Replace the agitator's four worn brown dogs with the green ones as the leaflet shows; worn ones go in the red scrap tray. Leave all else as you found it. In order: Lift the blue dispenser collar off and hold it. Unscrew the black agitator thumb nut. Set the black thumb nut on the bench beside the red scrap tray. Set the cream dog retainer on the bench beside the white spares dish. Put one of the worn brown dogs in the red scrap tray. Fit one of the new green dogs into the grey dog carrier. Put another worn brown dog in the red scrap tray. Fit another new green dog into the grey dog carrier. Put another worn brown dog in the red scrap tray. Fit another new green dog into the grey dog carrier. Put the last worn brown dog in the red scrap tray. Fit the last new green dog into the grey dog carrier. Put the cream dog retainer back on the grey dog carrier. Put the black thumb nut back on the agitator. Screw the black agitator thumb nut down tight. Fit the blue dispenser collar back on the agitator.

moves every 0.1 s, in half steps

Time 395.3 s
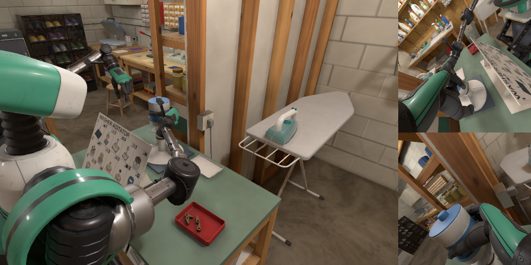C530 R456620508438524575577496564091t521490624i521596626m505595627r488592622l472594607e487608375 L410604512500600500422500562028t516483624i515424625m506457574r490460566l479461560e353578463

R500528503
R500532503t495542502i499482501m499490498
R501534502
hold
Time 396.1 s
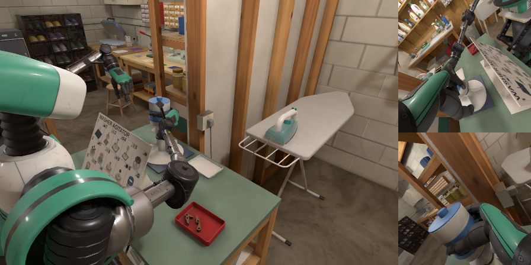C530 R456621508438523575576494565090t527493625i523599625m505598625r490594622l472594607e486610374 L410604512500600500422500562028t516483624i515424625m506457574r490460566l479461560e353578463

R501510504
R501502504
R502496503t493539502r499496500
R501494502
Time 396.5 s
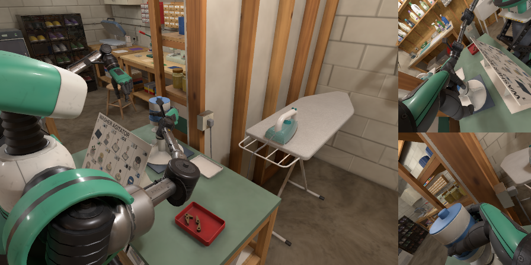C530 R456620508438524575576496564090t522493625i521599625m504597625r488594622l472594607e487609375 L410604512500600500422500562028t516483624i515424625m506457574r490460566l479461560e353578463

R501494502e504490502
R500494500t498540502r500495500e503492500
Re500496500
Rt501540502
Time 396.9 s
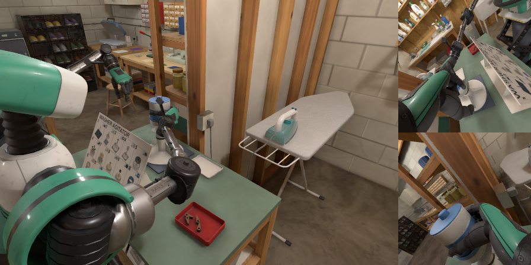C530 R456619508439525575577496564090t521493625i521599625m503598625r487594621l472594607e488607375 L410604512500600500422500562028t516483624i515424625m506457574r490460566l479461560e353578463

hold
hold
R500496500
R500492500t501539502r500494501
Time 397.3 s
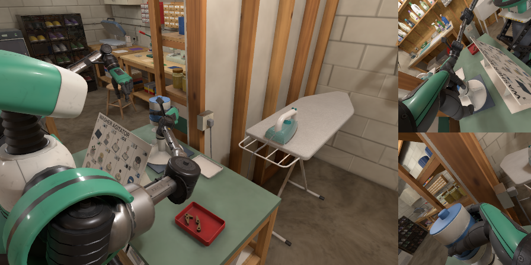C530 R456619508439525575577496564090t522493625i521599625m503597625r487594621l472594607e487607375 L410604512500600500422500562028t516483624i515424625m506457574r490460566l479461560e353578463

R499488498
hold
hold
hold
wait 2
